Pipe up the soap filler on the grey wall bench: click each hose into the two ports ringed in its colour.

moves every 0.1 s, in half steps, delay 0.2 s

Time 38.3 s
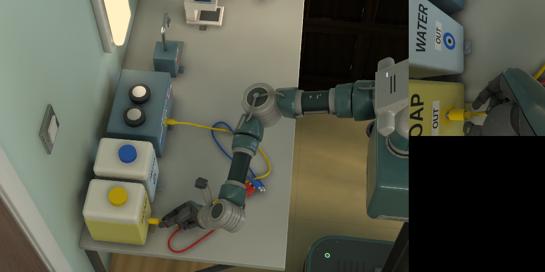C558 R451922446410539480511564576010t516529624i515565625m506543574r491540567l479540559e519875509

hold
hold
R501504497t499504500i500496500
R500508496t499505500e496492493
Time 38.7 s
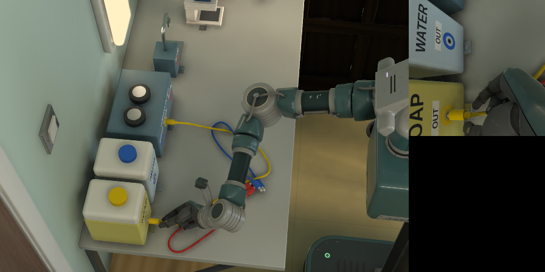C558 R451922446410539480511564576010t516529624i515565625m506543574r490540566l479540559e519875509

Rt500505500i500496500
Rt500505500i500495500
R500500500t500502500i500497500
R497500499t501508497i502492497m500500499e496488498
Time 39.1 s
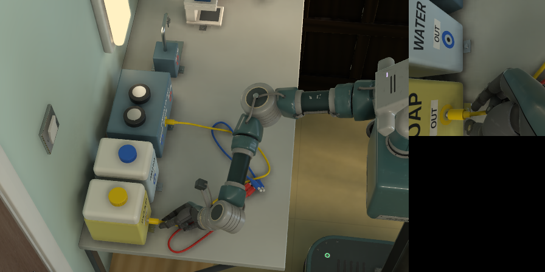C558 R451923445410538480510564576004t515533624i516561625m506543574r490540566l479540559e519874508

R489498502t500502500i500498500m500500501
R482494501t501508498i501493498m500500499r500500499
R478490502t502518493i503483493m500500497r500500497l500500498
R479488501t504528487i505473486
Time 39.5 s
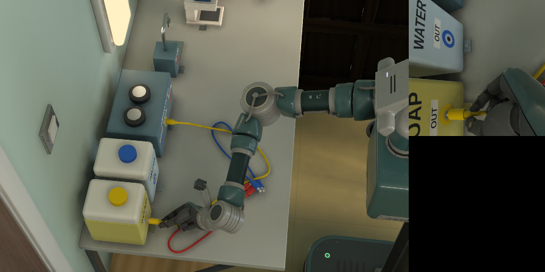C558 R450923445410539480511564576000t515537624i516556625m506543574r490540566l479540559e518872508

R479484503t504523491i504478490m500500497r500500497l501500497
R476482503t504519492i503480491m500500497r500500497
Rt505516494i503483493m500500497l501501498
R477486500t505513495i502486494m500500497r500500497l500500498
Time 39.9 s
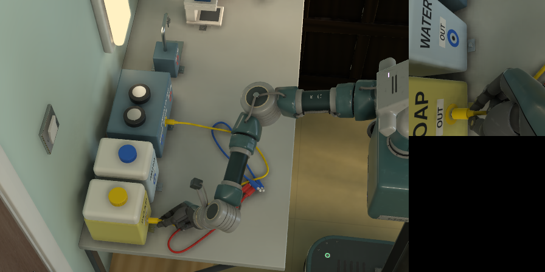C558 R448922445410540480511564576000t512541623i517554624m506543571r490540563l479540557e518871507

R478488502t505510496i502488495m500500497l500500498
Rt505509497i502489496m500500497r500501497l500500498
Rt505507498i502490497m500500497l500501498
R484492500t504506498i501492497m500500499r500500499l500500499
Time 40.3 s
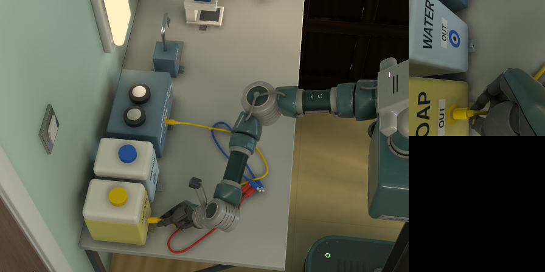C558 R448921445411540480512564576000t512542622i516554624m506544567r490540560l479540554e518871507

R497498499500500500500t504499500i500499499m500500502r500500502l500500502
R508500498t503491502i499507501m500499508r500499505l500499504
R518500499499500503500t503489502i498510502r500499504l500499503
R521498499501502506500t503489502i499511502m500501504r500500503l500500502
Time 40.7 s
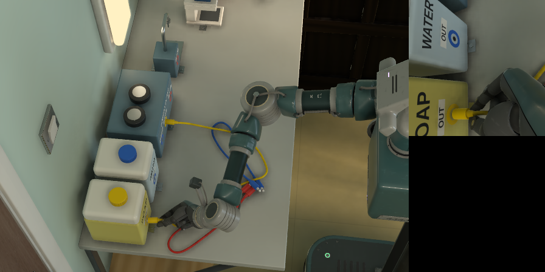C558 R448922445411541480512564576000t512540623i516554624m506544567r490541560l478540554e518871507

Rt501493500i499506500m500500502r500500503l501500502
R505498497501500502500t500498500i500502500m500500502r500500504
Rr500500504l500500502
Rr500500503
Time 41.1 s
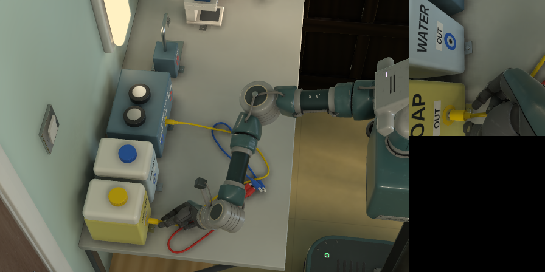C558 R451921446410538481511564576010t515529625i515565625m506544573r490540565l478540558e518872508

Rt500504500i500497500r500500501l500499501
R503502498t500506500i500494500r500500499
Rt500506500
R502502496498500501500t500505500i501494500
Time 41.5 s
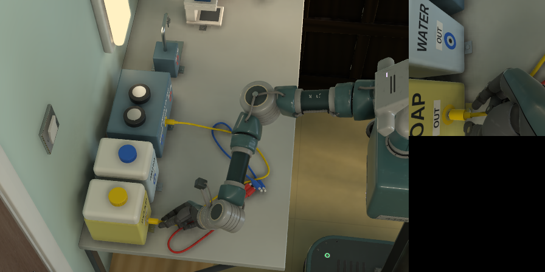C558 R451921445410539480511564576008t515531625i515564626m506543574r490540568l478539559e518872508

R501500497t501509497i502491497m500500499r500501499
Rt500502500i500498500m500501500
R497498499m500501500
R489498502t500503499i500497499
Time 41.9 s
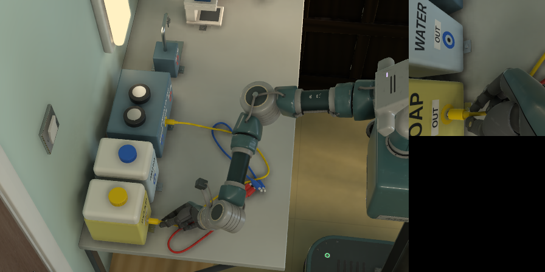C558 R451922445410538480511565575000t515537624i517556625m506543574r490540566l478539559e518872508

R482496501t501511496i502489496m500500497r500500498l501501498
R479492501t501512496i502488496r500500497
R479488501t502510497i502490497m500500497l501501497
R476486503t503510497i502488496m500500497r500500497
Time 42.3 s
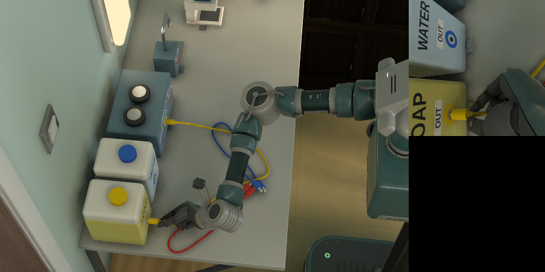C558 R449922445410538480511565576000t514538624i516556625m506544573r490541565l479539558e518872508

R474488504i502489496m500500497r500500497l500500498
R476490503t504508498i502490497m500500497l500500498
Rt503507498m500500497r500500497l500500498
Rt503506499i501492498m500500497l500501498
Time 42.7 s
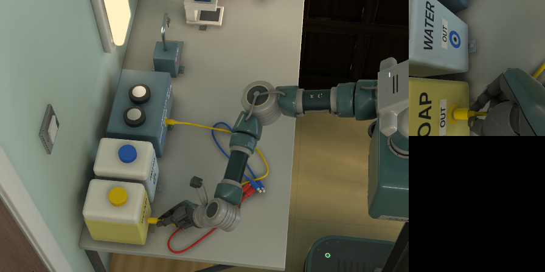C558 R448921446410539480511565576000t512539623i516557625m506544569r490541562l479540555e518871508

Rm500500497r500500497l500501498
Rr499501498
Rt503505499i501493498
Rt503504499i501494498
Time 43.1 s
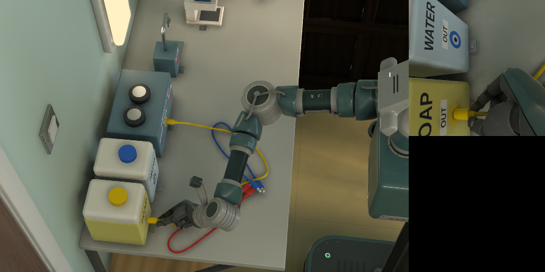C558 R448920446410539480511565576000t512539624i516557626m506545566r490541559l479541553e518871507

Rt503506498i501491497m500499502r500500501l500500501
Rm500499503r500500502l500499502
R477494500r500499502
R475494501m500500502r500499502l501499502
R472492500
R469492502m500500501r500500501
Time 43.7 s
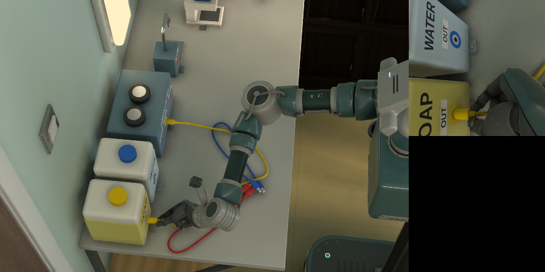C558 R448921446410540480512564576000t512538624i516557625m506544568r490541560l478540554e518871507

hold
hold
hold
R483492503
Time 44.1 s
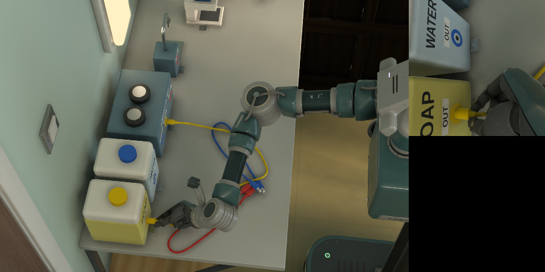C558 R447921445411540480512564576000t512538624i516557625m506544569r490541562l479540556e518871507

R489496502
R497498499
R503500498
R505500497
R508498498t503509497i501491497
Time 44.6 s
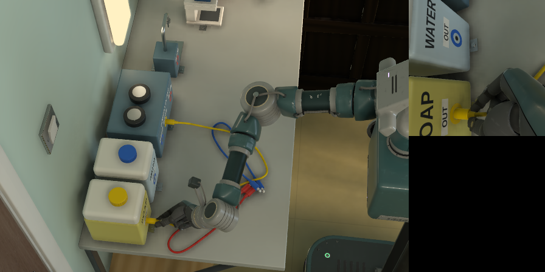C558 R447921445410539480511565575000t512538624i516556625m506544569r490541562l479540556e518871507

Rt503511497i502490497r500500499
Rt503512496i502489496m500500499l500501499
Rt503513496i502488496r500501499
Rt503514495i502487495m500500498r500501499
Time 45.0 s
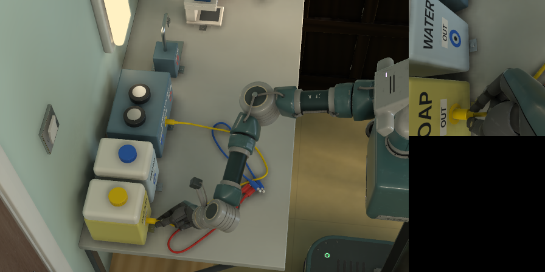C558 R448921445410538480511565576000t513537624i516556625m506544569r490541561l479540556e518871507

Rt503515495i502486494r500501498l500500499
Rt503513495i502488495r500500499
R508498498t502503498i500498498m500500502r500500502l500500502
R518492499t501493500i499508500m500498504r500500504l501499504
R533480501t501489500i499511500m500498505r500500504l500500503
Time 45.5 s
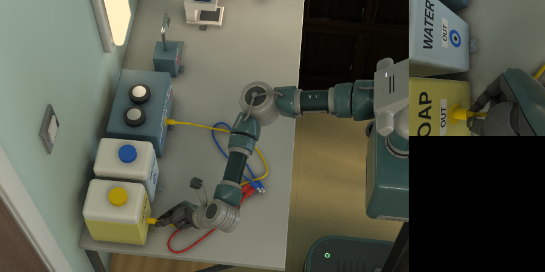C558 R448921445410538480511565576000t513538624i516555625m507544567r490542559l478540554e518871507

R545464501t501488501i499512501r500500504l500500502
R551450500t500493501i499507501m500500502l500500502
R543442493t501498500i500502500m500501501e496466512
R523442488r500499501e490448499
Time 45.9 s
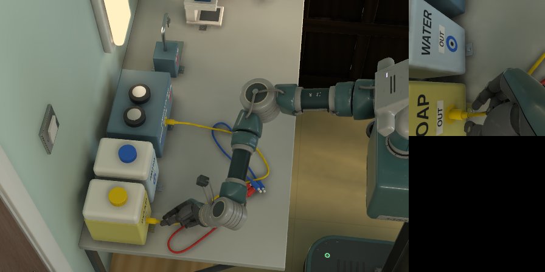C558 R453918446410538480511565575010t515528624i515566625m507542572r490541564l478540557e518870510

R505456485t500501500m500501501l501499501e489452490
R499478491
R500494496
hold
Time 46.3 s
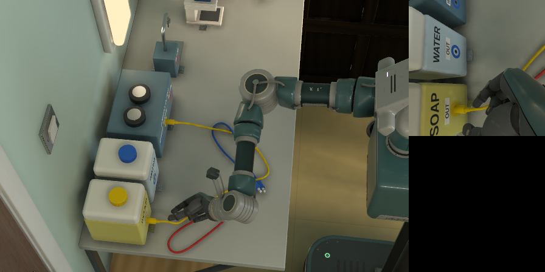C558 R459907444410538480510565576014t515526624i515568625m507543573r490541566l478539559e517862510

hold
B500499500
B500492501
B501480501
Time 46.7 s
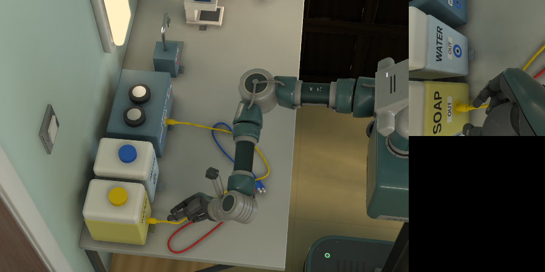C558 R458906444410538480511565576014t515526625i515568625m507543574r490540566l479539560e517861510

B501465501
B502454500
B502449500
B502450500
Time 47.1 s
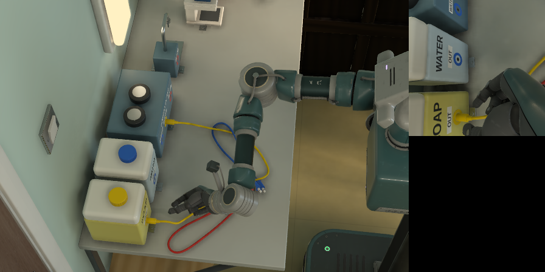C558 R459906452410538480510564576014t515526625i515568625m507543574r490540566l479539560e517861516

B501457501
B501469501
B501485501
hold
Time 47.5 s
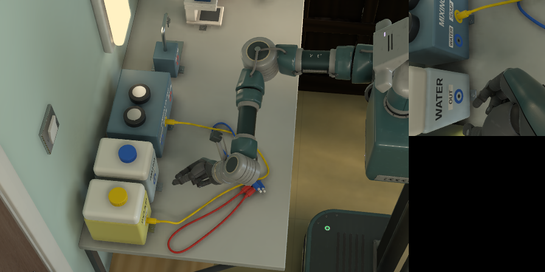C558 R461906472410538480510565575014t515526625i515568625m507543574r490540566l479539560e519861536

hold
hold
hold
hold
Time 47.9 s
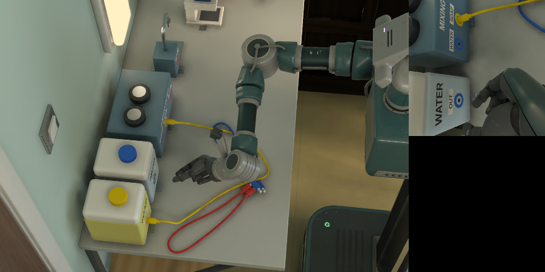C558 R461906472410538479510564576014t515526625i515568625m507543574r490540566l479539560e519861539

hold
hold
hold
R513482502502496499500
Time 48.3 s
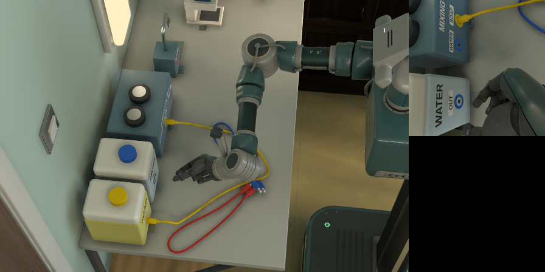C558 R461906473410538480510565576014t515526625i515568625m507543574r490540566l479539560e519861539

R525464506502490499500
R534460514508476498500
R536470518511462496500
R536482521516450495500
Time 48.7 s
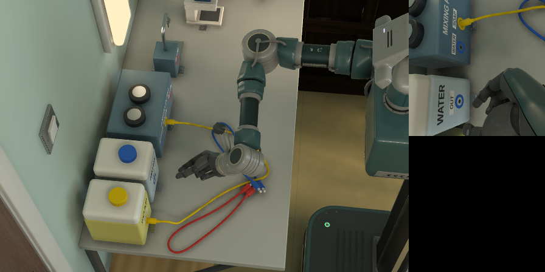C558 R464902474411539476507564577014t515526625i515568625m507543574r490540566l479539560e520859542

R532488518516446495500
R529494518517444497500
R528498516517446497500
R528500516518446499500
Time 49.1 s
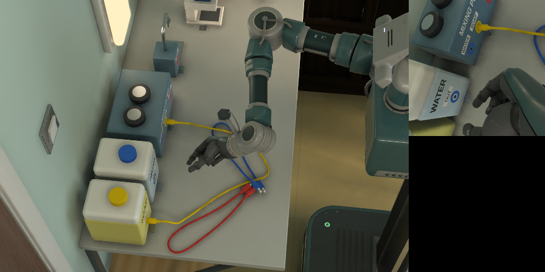C558 R471899477425545452482556581014t515526625i515568625m507543574r490540566l479539560e524853556

R527500514517444501500
R527502514518444503500
R527504514518444503500e544474553
R526504512517446506500e543476549
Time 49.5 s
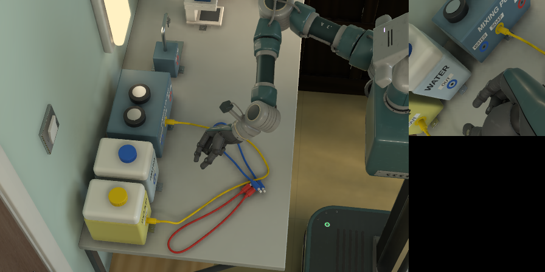C558 R477899480447552433452547574014t515526625i515568625m507543574r490540566l479539560e532848569

R524504513516446507500e545476548
R524504513517444509500
R523502512515444510500
R527506510516446511500
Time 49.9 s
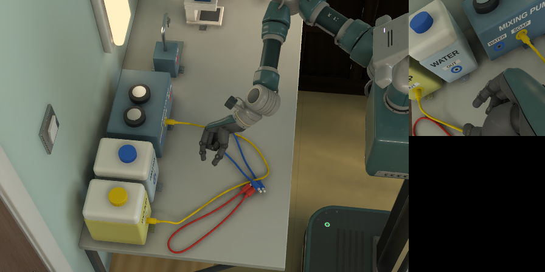C558 R483901483472559424425536556014t515526625i515568625m507543574r490540566l479539560e540844580

R527504510514446512500
R527506510513444513500e528462516
R527506510511444514500e522448506
R528508509511446514500e513448499
